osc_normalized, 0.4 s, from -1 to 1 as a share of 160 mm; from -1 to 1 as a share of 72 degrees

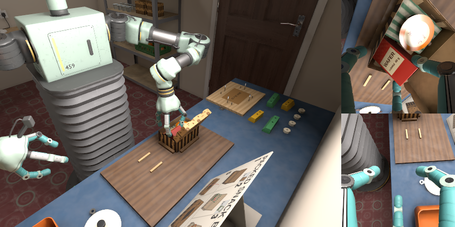R 393 -239 191, -1 67 -74, 87 -36 -34, 74, tips 0 -45 147, 38 22 146, -38 23 147. L 441 180 93, 21 -1 -98, 37 93 7, 81, tips 0 36 146, 60 -35 147, -32 -22 148. Base. Camera 922 -250 657, -60 53 -60, 67 75 -1

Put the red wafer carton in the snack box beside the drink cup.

[0.000, 0.000, 0.000, 0.000, 0.000, 0.000, -0.04, 0.000, 0.000, 0.000, 0.000, 0.000, 0.000, 0.000, 0.000, 0.000, -0.005, -0.001, -0.012, 0.000, 0.000, 0.000, 0.08, 0.000, 0.000, 0.000, 0.000, 0.000, 0.000, 0.000, 0.000, 0.000, 0.000, 0.000, 0.000]
